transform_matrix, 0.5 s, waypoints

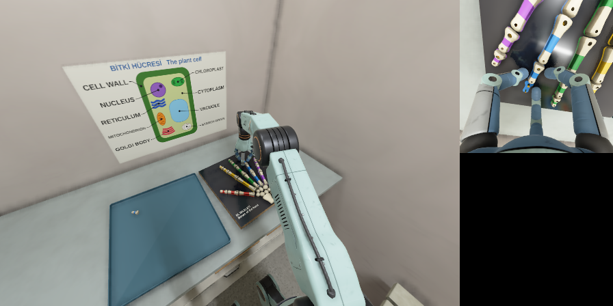R 578 -253 38, -6 1 -100, 22 98 0, 34, tips 0 -24 146, 21 12 146, -24 13 146. Base. Camera 52 165 646, 65 -41 -64, -53 -85 0
matrix: -0.975 0.217 -0.056 0.578 0.217 0.976 0.011 -0.253 0.057 -0.001 -0.998 0.038; gripper: 0.034; thumb: 0.000 -0.024 0.146; index: 0.021 0.012 0.146; middle: -0.024 0.013 0.146
base: 0.000 0.000 0.000

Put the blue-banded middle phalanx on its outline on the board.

matrix: -0.974 0.217 -0.063 0.578 0.217 0.976 0.016 -0.253 0.065 0.002 -0.998 0.051; gripper: 0.033; middle: -0.021 0.012 0.147
